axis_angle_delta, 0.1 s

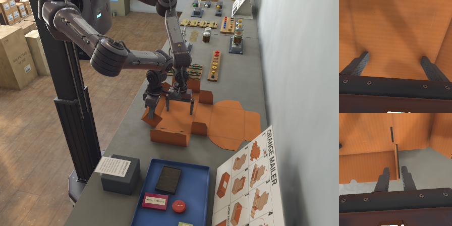R 370 -127 82, -14 0 -99, 0 -100 0, 25. L 475 17 15, 0 0 -100, -100 0 0, 110. Base. Camera 656 -1054 851, -17 77 -62, 98 22 1

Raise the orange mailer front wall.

right position: 0.0 0.0 0.0; gripper: 2.2
left position: 0.0 0.1 -0.6; rotation: 0.31 0.94 -0.12 0.1; gripper: 11.0
base: 0.0 0.0 0.0
